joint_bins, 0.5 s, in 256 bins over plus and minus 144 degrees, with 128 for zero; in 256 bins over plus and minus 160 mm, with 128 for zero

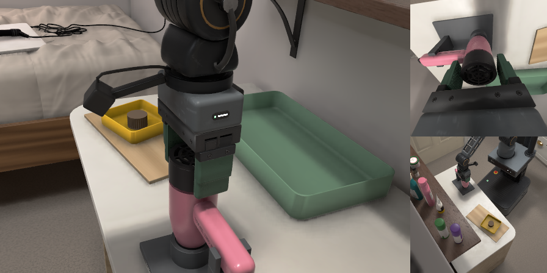R joints 7 27 98 0 55 4, 528 -56 153, 0 0 -100, 19 98 0, 67. Torso joints 378. Camera 291 -350 403, 57 66 -49, 78 -63 5

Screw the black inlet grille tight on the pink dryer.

128 128 128 128 128 76 183 128
